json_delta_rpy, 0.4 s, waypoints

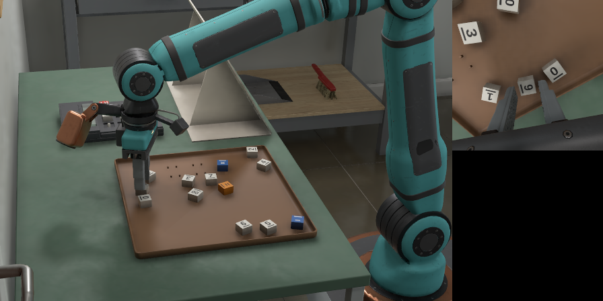R 700 52 40, 0 -1 -100, 33 95 -1, 31. Base. Camera 821 1364 791, -19 -86 -46, -98 21 2

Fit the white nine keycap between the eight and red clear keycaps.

{"arm": {"position": {"x": -0.2, "y": 0.0, "z": -9.0}, "rotation": {"roll": 0.1, "pitch": -0.1, "yaw": 0.1}}}
